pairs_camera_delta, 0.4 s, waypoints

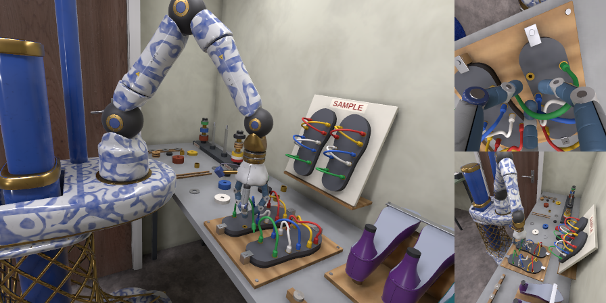R 57 166 716, -9 95 30, 35 -25 90, 24, tips 0 -20 147, 18 10 146, -17 10 146. Base. Camera 451, 9 -95 -29

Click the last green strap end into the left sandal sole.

position x=+1 y=-16 z=-5 rotation rx=+0.0 ry=+0.0 rz=+0.1 grip=-1 thumb thumb_x=+0 thumb_y=+0 thumb_z=+0 index index_x=+0 index_y=+0 index_z=+0 middle middle_x=+0 middle_y=+0 middle_z=+0 | base forward=+0 left=+0 turn_left=+0.0
